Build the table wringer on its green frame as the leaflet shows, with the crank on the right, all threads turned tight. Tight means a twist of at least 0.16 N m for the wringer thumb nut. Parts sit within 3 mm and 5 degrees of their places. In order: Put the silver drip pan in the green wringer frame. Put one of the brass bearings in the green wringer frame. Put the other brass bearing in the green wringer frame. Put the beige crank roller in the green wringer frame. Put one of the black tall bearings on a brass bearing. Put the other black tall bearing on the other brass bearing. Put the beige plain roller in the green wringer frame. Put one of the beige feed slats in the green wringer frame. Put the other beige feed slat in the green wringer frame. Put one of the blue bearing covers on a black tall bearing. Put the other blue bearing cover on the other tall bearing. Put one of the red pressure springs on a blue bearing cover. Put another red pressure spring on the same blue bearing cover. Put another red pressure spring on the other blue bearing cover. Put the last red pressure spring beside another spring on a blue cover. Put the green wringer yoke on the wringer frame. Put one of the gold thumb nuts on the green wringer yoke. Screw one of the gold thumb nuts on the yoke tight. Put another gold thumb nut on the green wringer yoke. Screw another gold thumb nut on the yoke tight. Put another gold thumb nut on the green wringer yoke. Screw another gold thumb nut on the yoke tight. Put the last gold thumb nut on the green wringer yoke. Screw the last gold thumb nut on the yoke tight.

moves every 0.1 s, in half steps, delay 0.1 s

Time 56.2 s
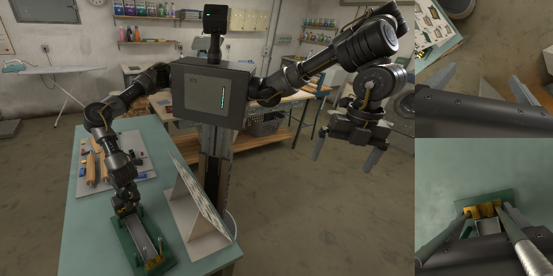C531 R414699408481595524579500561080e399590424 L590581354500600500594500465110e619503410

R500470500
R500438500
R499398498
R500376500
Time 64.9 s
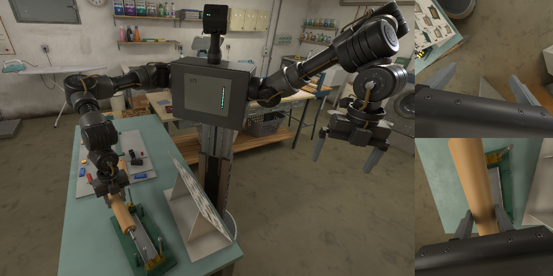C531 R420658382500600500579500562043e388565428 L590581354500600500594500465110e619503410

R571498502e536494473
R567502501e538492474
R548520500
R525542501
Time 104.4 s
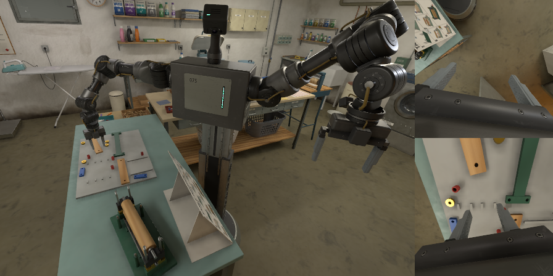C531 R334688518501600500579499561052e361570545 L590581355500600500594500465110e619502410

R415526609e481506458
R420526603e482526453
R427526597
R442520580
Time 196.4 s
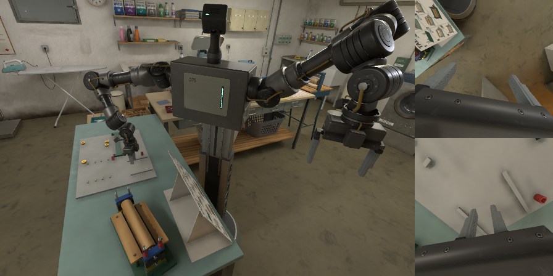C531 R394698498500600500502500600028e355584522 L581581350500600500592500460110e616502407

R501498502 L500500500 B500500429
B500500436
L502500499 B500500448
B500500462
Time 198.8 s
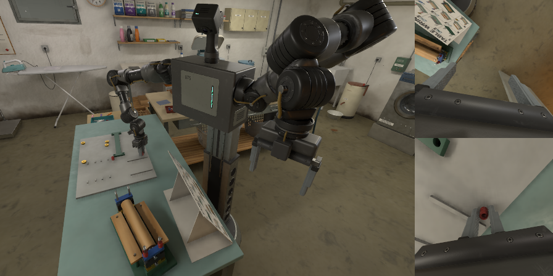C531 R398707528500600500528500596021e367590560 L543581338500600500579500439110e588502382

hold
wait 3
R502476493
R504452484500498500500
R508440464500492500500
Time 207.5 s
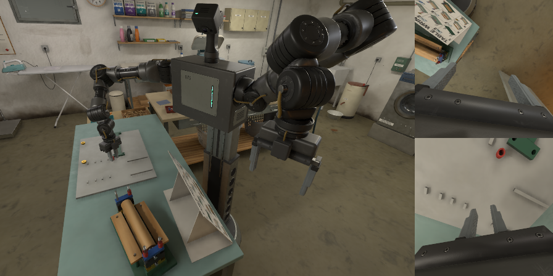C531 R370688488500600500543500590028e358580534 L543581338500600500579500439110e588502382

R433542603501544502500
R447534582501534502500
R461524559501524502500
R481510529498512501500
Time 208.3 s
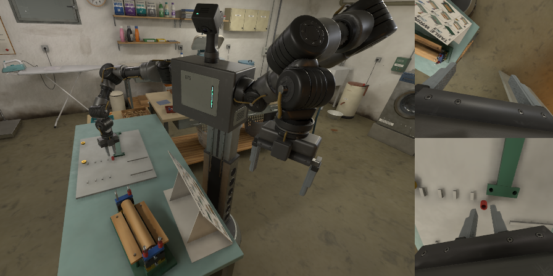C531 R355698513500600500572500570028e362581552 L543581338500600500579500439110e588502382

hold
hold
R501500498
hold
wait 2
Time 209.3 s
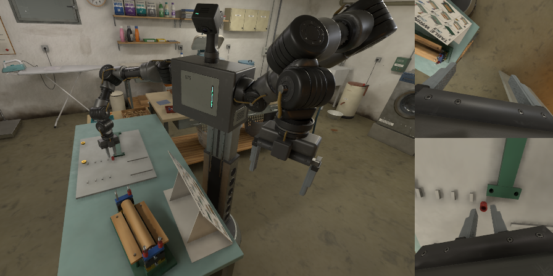C531 R355702513500600500572500570028e362583550 L543581338500600500579500439110e588502382

R500522500
hold
hold
R500500500500500500479
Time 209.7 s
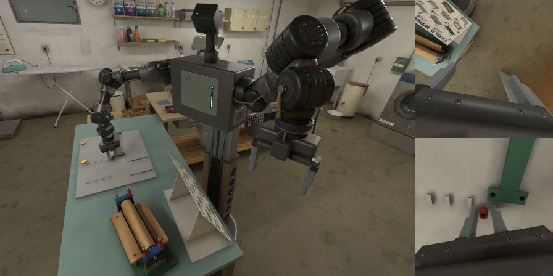C531 R355707513500600500572500570028e362587548 L543581338500600500579500439110e588502382

hold
hold
hold
hold
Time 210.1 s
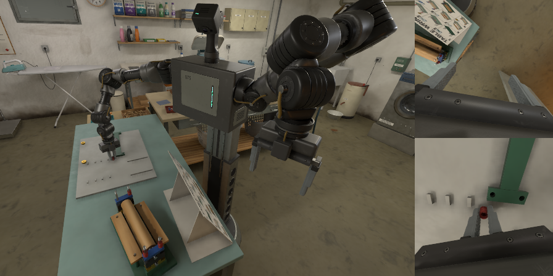C531 R355707513500600500572500570016e362587548 L543581338500600500579500439110e588502382

hold
R503474495e497480503
R507448488
R519436465500492500500
R533440444502484499500
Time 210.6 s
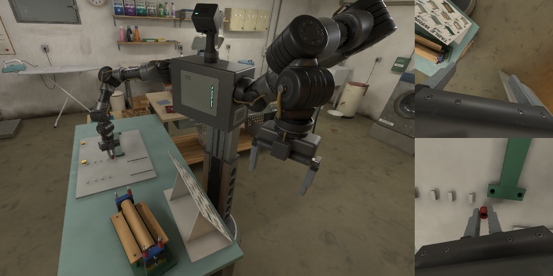C531 R356703512500600500571500570016e361583549 L543581338500600500579500439110e588502382

R550446414502476499500
R561452396502472499500
R566454386500470500500e482492405
R568454384500470500500
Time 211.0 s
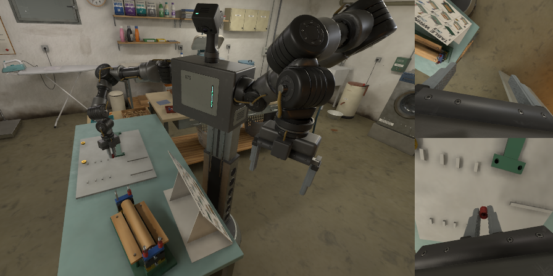C531 R363693500500600500563500578016e359581542 L543581338500600500579500439110e588502382

R568454384500470500500
R570454383500470500500
R568454384500470500500
R568454384501470498500e513478369
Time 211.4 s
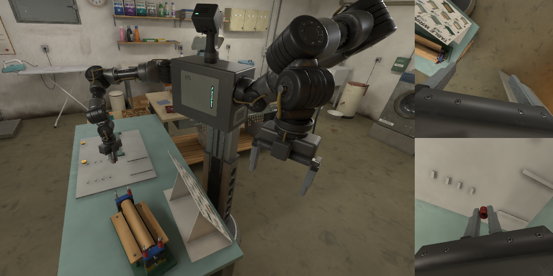C531 R376684477500600500546500589016e357579520 L543581338500600500579500439110e588502382

R569454381501470498500
R568454384500470500500
R570454383500468500500
R568454384500468500500
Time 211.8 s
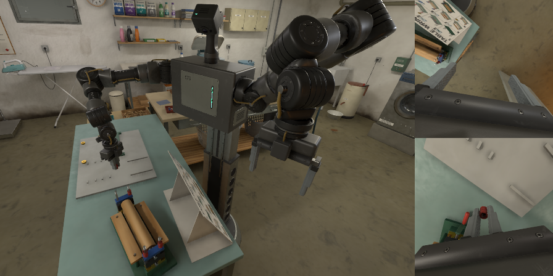C531 R390674451500600500524500597016e361575495 L543581338500600500579500439110e588502382

R568454386500470500500e556466385
R568454384498470501500
R566458386498470501500
R560462394500472500500
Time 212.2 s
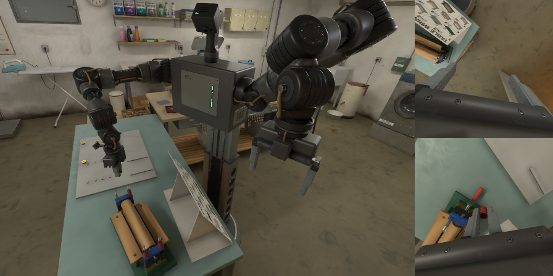C531 R404665428500600500503500600016e371569471 L543581338500600500579500439110e588502382

R550470416500478500500
R535482442498486501500
R516494470498492501500
R505498490
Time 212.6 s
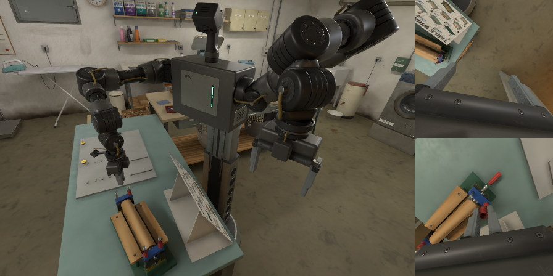C531 R414659411500600501487499599016e383565457 L543582337500600500579500439110e588502382

hold
hold
hold
R500500500
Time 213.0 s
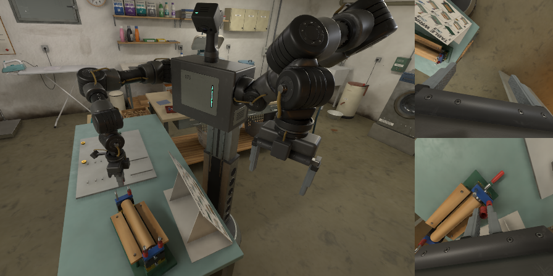C531 R415659409500600500486500599016e384565456 L543581338500600500579500439110e588502382

R498500499
R484500488
R468502476
R465506475
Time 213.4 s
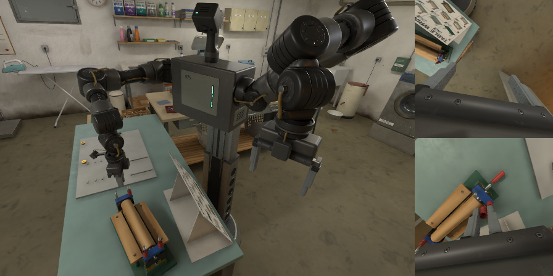C531 R414659408500600500486500599016e384565455 L543581338500600500579500439110e588502382

R473514479
R488524489
R496528495
R500526500
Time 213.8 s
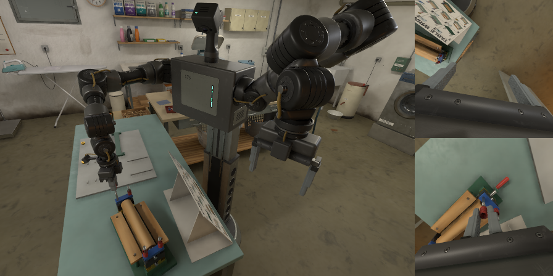C531 R408661404500600500486500599016e385567454 L543581338500600500579500439110e588502382

R501518502
R499510502
hold
hold
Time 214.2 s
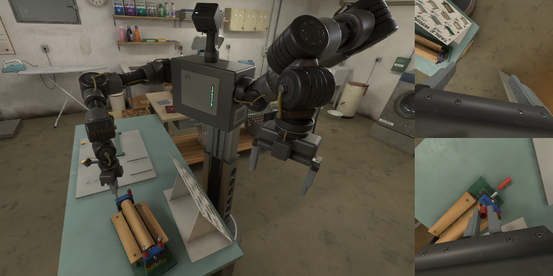C531 R409665404500600500486500599016e386570454 L543581338500600500579500439110e588502382

hold
R500516500
R500534500
R500550500
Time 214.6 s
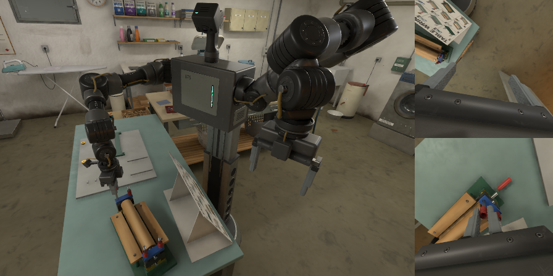C531 R408667404500600500486500599016e386570454 L543581338500600500579500439110e588502382

R500552500
R502542499e509520495
R502528499e506510498
R500512500
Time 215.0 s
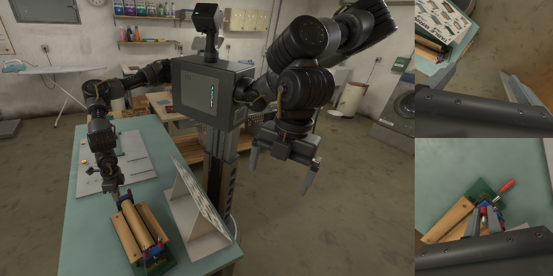C531 R408676404500600500486500599016e388577453 L543581338500600500579500439110e588502382

hold
hold
hold
R499502502500500500510
R501502502500500500509
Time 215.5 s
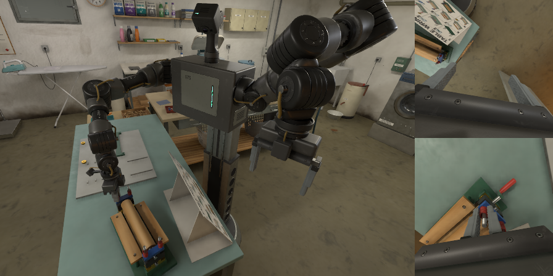C531 R408677404500600500486500599016e388577453 L543581338500600500579500439110e588502382

hold
R500500500
hold
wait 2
R500474500
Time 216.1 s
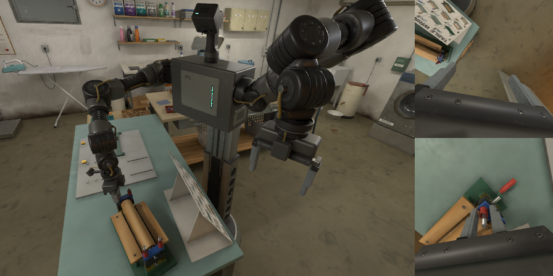C531 R408677404500600500486500599025e388577453 L543581338500600500579500439110e588502382

R498446501
R499422502
R498420509500502500517
R492438523500506500500
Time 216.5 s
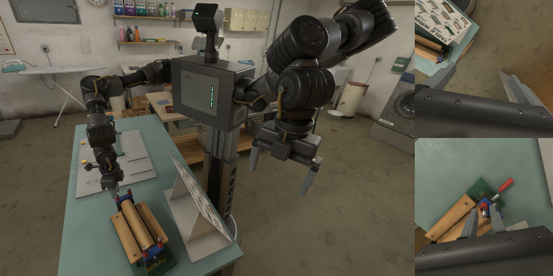C531 R408669404500600500486500599025e386572454 L543581338500600500579500439110e588502382

R481464541502512499500
R469496572501518498500
R458514596499526498500
R453528614500530500500e431516591
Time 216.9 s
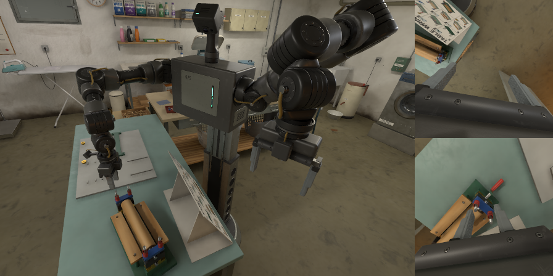C531 R406660410500600500491500600042e379566461 L543581338500600500579500439110e588502382

R450532621502532499500e436516600
R451532623502532499500e440518608
R451532623502532499500e446520612
R452534621500532500500
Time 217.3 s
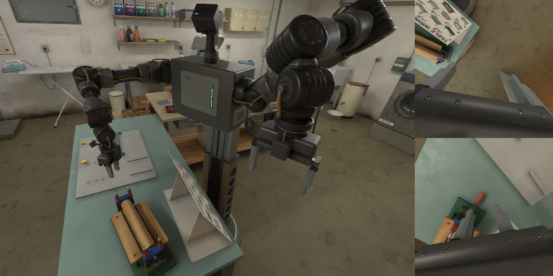C531 R396666435500600500515500599042e366570481 L543581338500600500579500439110e588502382

R451534623500532500500
R448532626502532499500
R449532624502532499500
R449534624500532500500
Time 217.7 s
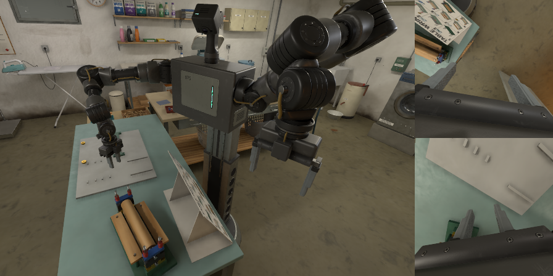C531 R386672459500600500536500593042e358574505 L543581338500600500579500439110e588502382

R450532621500532500500e495508631
R451532623500532500500e504504632
R450532619500532500500e512502626
R449534624500532500500e521502627
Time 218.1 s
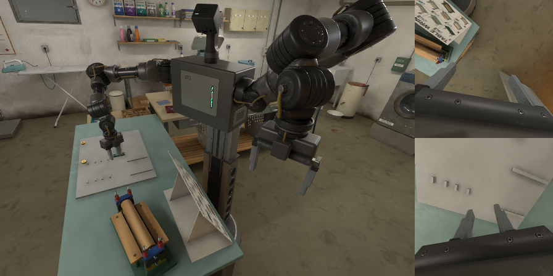C531 R376679483500600500555500583042e357576531 L543581338500600500579500439110e588502382

R449532622500532500500e527498617
R450532621500532500500e531498605
R450532621501532502500e533492597
R449532624501532502500e537494589
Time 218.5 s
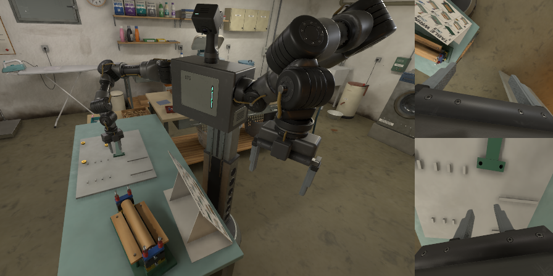C531 R367686507501600500572500569042e362576554 L543581338500600500579500439110e588502382

R449532622500532500500e535494577
R450530619500532500500e531492564
R453528610500530500500
R464522588501524502500
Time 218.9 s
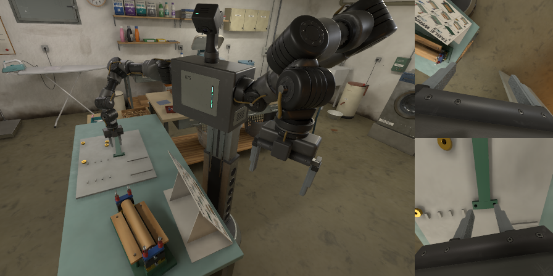C531 R357692531501600500585499552042e368575569 L543581338500600500579500439110e588502382

R474516560501516502500
R488508529
R495502512
hold
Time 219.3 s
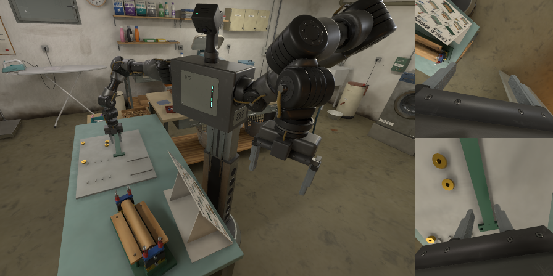C531 R351696545500600500591500541042e371575573 L543581338500600500579500439110e588502382

hold
hold
R491510519
R483518541
